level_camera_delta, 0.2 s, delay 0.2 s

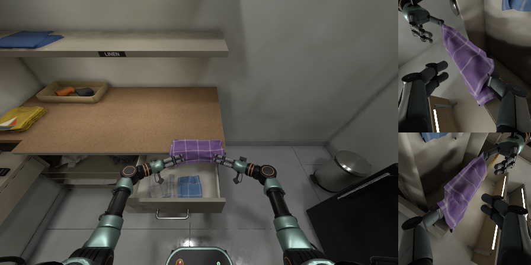R 101 665 414, -82 25 51, -47 -80 -37, 62, tips 0 -40 145, 12 39 146, -12 39 146. L -108 669 416, 82 25 51, -47 80 37, 62, tips 0 40 145, 12 -39 147, -12 -39 146. Base. Head 0 48. Camera 1465, 0 74 67, 100 0 0

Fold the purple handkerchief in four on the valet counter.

R503505502500500500486t500508500i500493500m500493500 L497505502500500500486t500492500i500507500m500507500
